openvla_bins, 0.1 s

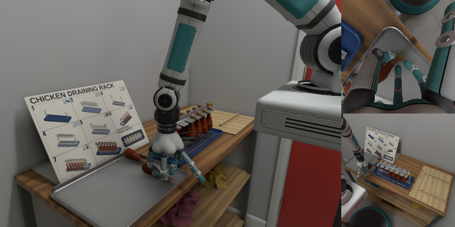R -13 193 778, -1 95 30, -71 21 -68, 28, tips 0 -21 147, 113 -36 129, 13 18 147, -13 18 147, -111 -36 131. Base. Camera 1234, 2 -95 -30

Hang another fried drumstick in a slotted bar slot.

128 132 129 128 128 128 37 128 126 129 130 126 126 129 129 129 127 130 129 126 127 126 128 128 128
